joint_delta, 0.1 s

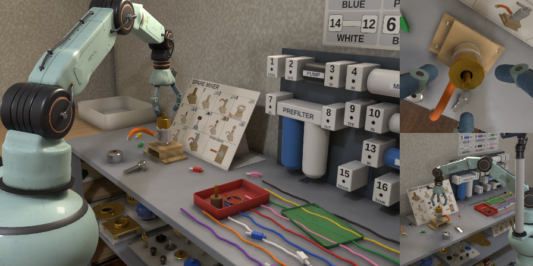R joints -30 45 59 -4 69 127, 546 319 194, 0 1 -100, -10 -99 -1, 72, tips 0 -44 146, 38 22 146, -38 22 146. Torso joints 270. Base. Camera -345 -907 547, 63 72 -29, 75 -66 -1

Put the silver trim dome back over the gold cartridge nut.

R488471507499523490499t500500500i500500500m500500500 B500500500
